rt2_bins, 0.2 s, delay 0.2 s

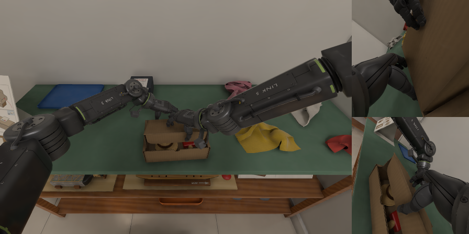R 482 -10 117, 15 17 -97, 63 74 23, 65, tips 15 2 104, 20 82 105, 4 77 104, -8 35 51, -18 34 46. L 593 34 47, 1 -18 -98, -5 98 -18, 81, tips 12 11 103, 18 -90 104, 3 -89 105, -10 -90 102, -24 -87 86. Base. Head 0 46. Camera 134 0 547, 70 0 -72, 0 -100 0

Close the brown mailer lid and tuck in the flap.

0 128 128 128 128 128 128 90 128 127 128 128 128 128 128 128 128 128 128 129 128 128 129 128 128 128 128 128 128 0 128 128 128 128 128 128 128 128 128 128 128 128 128 128 128 128 128 128 128 128
